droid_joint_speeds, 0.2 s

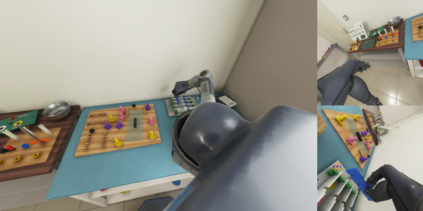R joints 86 57 -32 50 77 -89 -114, 384 -666 138, 42 -26 -87, 66 75 9, 0, tips 15 38 124, 23 54 125, 6 53 125, -10 43 55, -22 42 51. L joints 93 77 -44 115 85 -101 13, 354 394 344, 0 0 -100, -100 0 0, 96, tips 15 12 123, 21 -106 124, 4 -106 125, -13 -107 122, -28 -104 102. Torso joints 547. Base. Head -52 44. Camera 82 -65 663, 44 -57 -70, -79 -62 0

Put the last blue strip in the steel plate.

[0.01, 0.15, 0.07, -0.72, 0.01, 0.02, -0.61, 1.00, -0.006, 0.000, 0.000, 0.000, 0.000, 0.000, 0.003, 0.007, 0.005, 0.000, 0.000, 0.000, 0.000, 0.000, 0.000, 0.00, 0.00, 0.00, 0.00, 0.00, 0.00, 0.00, 0.00, 0.000, 0.000, 0.000, 0.000, 0.000, 0.000, 0.000, 0.000, 0.000, 0.000, 0.000, 0.000, 0.000, 0.000, 0.000, 0.000, 0.000, 0.000, 0.00, 0.00, 0.00]
